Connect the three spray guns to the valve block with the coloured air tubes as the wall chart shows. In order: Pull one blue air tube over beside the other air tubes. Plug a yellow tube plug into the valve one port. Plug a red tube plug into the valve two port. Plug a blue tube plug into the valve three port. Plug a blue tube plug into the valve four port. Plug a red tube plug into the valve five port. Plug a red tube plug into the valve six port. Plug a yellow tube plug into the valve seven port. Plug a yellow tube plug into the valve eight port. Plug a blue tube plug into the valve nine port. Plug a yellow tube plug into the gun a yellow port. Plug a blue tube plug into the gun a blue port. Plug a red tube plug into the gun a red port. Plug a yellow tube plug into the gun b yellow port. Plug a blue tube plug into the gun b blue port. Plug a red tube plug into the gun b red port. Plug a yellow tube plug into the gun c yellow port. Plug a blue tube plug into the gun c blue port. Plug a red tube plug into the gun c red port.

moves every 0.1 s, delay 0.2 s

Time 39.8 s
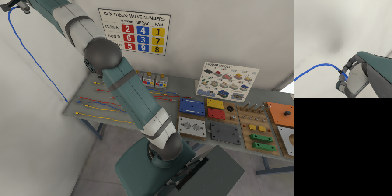C555 R357557409457582537439443554001t518535606i518557608m507545563e464555321 E463555

hold
hold
hold
hold
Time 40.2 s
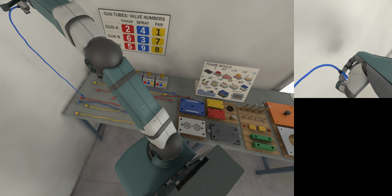C555 R357557409457582538439443554001t518535606i518557608m507545563e464555321 E463555

hold
hold
hold
hold
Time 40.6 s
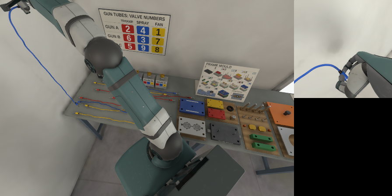C555 R357557409457582537439443554001t518535606i518557608m507545563e464555321 E463555

hold
hold
hold
hold
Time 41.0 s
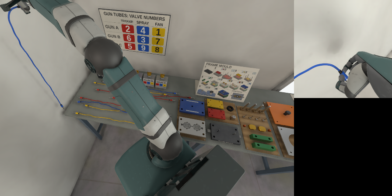C555 R357557409457582537439443554001t518535606i518557608m507545563e464555321 E463555

hold
R500502499
R501504498
R501505497
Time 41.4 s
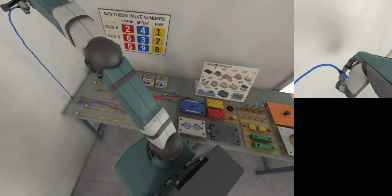C555 R357557409457582537439443554001t518535606i518557608m507545563e465555321 E463555

R502505496
R501505496
R501505497t501510496i502489493
R501506497t501505498i502492495
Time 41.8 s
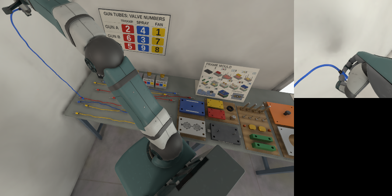C555 R358559408456582537438443554001t518535606i518557608m507545563e466553319 E463555

R501505497i502493495
R502505497
R502505497500500500500i501493496
R501505497
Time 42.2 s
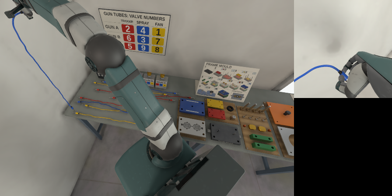C555 R358562407456582537438443554002t518534606i519557607m507545563e467551318 E463555

R501505497
R501505497
R502506497
R505510497
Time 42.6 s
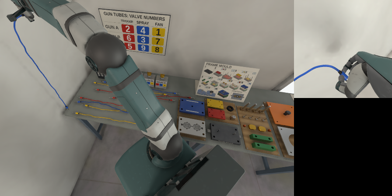C555 R359564406456582537438443554002t518534606i519557607m507545563e469549316 E463555

R510516497
R517523497500501499500
R524528497500502499500
R533531498499503498500
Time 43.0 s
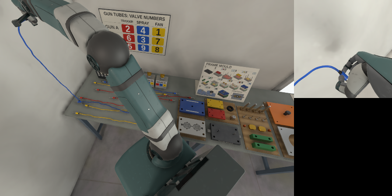C555 R362569404456582537438443554002t518534606i519557607m507545563e472546314 E463555

R541532498498504497500
R546532499498504496500t501507497
R547531499498504496500t502509496i502491495
R548531500498505496500t502511495i502490494
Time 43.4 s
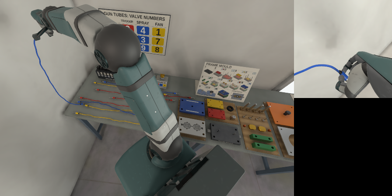C555 R376582403460583538439445557002t518534606i519557607m507545563e481540309 E463555

R547531500498505496500t502512495i502488493
R548531500498505495500t502514494i502487492
R548531500498505495500t502515493i502486491
R548531500498506496500
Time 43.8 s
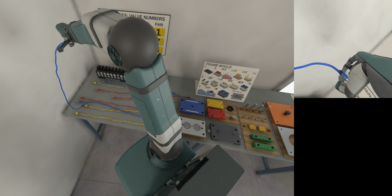C555 R396595403467586539441449562002t518534606i519557607m507545563e489536305 E463555

R548531500498506496500
R548532500497506496500
R547532500497506496500
R546533498497506496500
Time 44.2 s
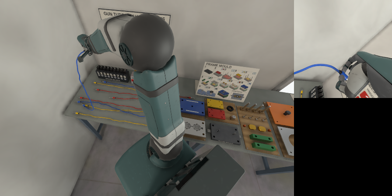C555 R416609402475589539443454568001t518535606i520557608m507545563e495534302 E463555

R545534496497506496500
R543536492497505496500t503512494i502487492
R541538490496505495500t503513493i502486491
R540539489496505495500t503513494i503487492
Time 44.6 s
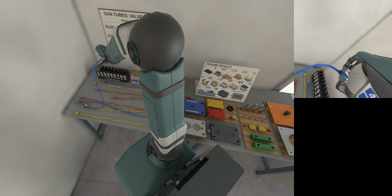C555 R434623401483591537447460575001t518535606i520557608m507545563e498533301 E463555

R539540488496505495500t502511495i502489493
R539539488496505495500t502509496i502490494
R539539488496505495500t502508497i502491495
R539539488495506496500t501507497i501493495
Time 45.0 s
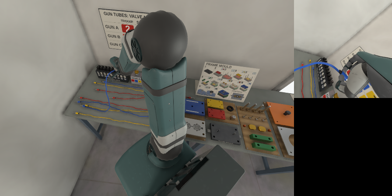C555 R451640395492594533450467580002t519535606i518557608m507545563e499534304 E463555

R540540489494506495500t501509496i502491495
R540539490492506494500t501510495i502490494
R539540490489506494500t501512494i502488493
R537540488487506494500t502513493i503487492
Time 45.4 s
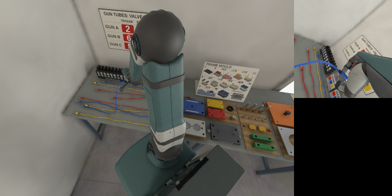C555 R467656390500596526455477586002t519534607i519557607m507545563e499536312 E463555

R535541486486506494500t502515492i503486491
R532542483486505495500
R530543480487505495500
R529544479488505496500
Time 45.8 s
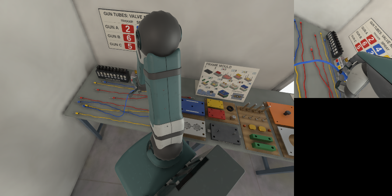C555 R482673384510599508461497592001t519535606i518557607m507545563e500541323 E463555

R528544478489505497500
R528544479490505497500
R528545480492505498500
R529546482496506498500
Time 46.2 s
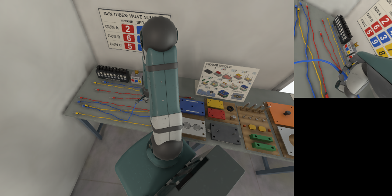C555 R493692374514598490468514594001t519535606i518557607m507545563e502551337 E463555

R529546484501507499500
R529544484508507499500
R527543482513507499500
R525544482514507499500
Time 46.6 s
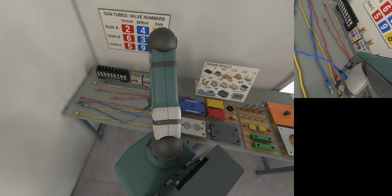C555 R505711366515598485477518596001t519535606i518557607m507545563e508569353 E463555

R522544484512507499500
R517540485507506499500
R512533487503504499500
R508524490501503499500t501512494i503487492
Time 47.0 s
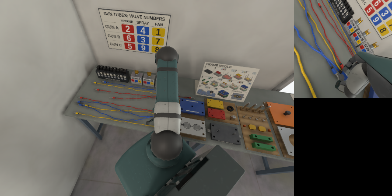C555 R514729360515599501487501599001t519535606i518557607m507545563e517597364 E463555

R505517493t500508497i502491495
R503509496500501500500t500505498i502493496
hold
Ri501493496
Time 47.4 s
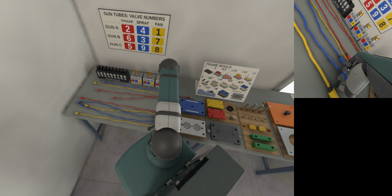C555 R517739356516599501491500600002t519534606i519557608m507545563e520607365 E463555

hold
Rt500505498i500495497
Rt500502499i501498499
Rt500499500i501501500
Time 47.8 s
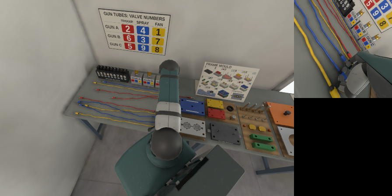C555 R518739356516599501491500600002t519534606i519557607m507545563e520607365 E463555

Rt500497500i500503500
Rt500494501i500505499
Rt499493501i499508500m500499505
Rt499495500i499506500m500498507
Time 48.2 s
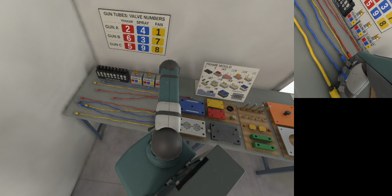C555 R517739356516599501491500600006t519532607i519560608m507545563e520607365 E463555

Rt499499499m500498507
Ri499500500m500500506
Rm500500505
R500498500t500501500
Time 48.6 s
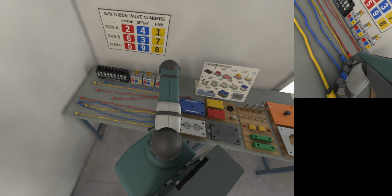C555 R517739356516599501491500600013t518526607i518566607m507543570e520607365 E463555

R500489502
R500478506499501501500
R497466512498504504500
R492460516496506507500
